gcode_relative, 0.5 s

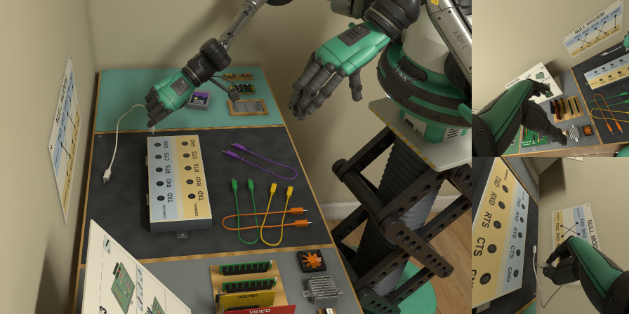R 626 -236 940, 51 -32 -80, 68 71 16, 0, tips 16 36 124, 16 58 125, 7 45 62, -10 43 56, -22 41 51. L 429 169 1215, 0 0 -100, -100 0 0, 96, tips 15 12 123, 21 -106 124, 4 -106 125, -13 -107 122, -28 -104 102. Base. Camera 842 734 1629, -33 -71 -63, -93 37 7

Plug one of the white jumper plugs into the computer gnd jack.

T1 G91 G1 X-16.7 Y-8.8 Z-34.4 A-13.3 B-1.7 C10.4 S0.0
T1 M100 (thumb) 0.0 -1.0 0.5
T1 M100 (index) -0.3 0.8 1.1
